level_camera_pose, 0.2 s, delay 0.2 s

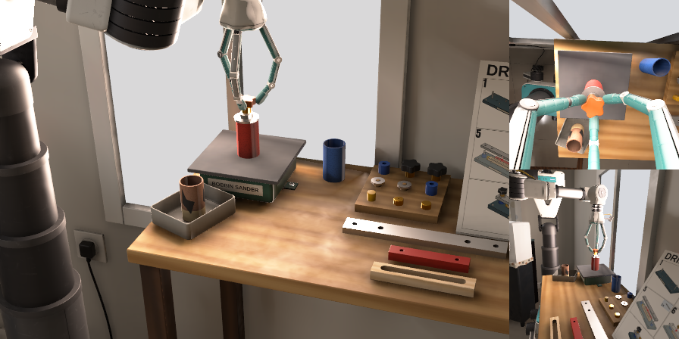R -36 603 1403, 0 100 0, 67 0 -74, 29, tips 0 -21 199, 19 11 199, -18 10 199. Camera 777, -2 47 88, 100 3 0
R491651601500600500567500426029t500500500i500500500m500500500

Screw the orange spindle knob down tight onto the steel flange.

R491651601500600500513500401016t500501500i499499499m501499500
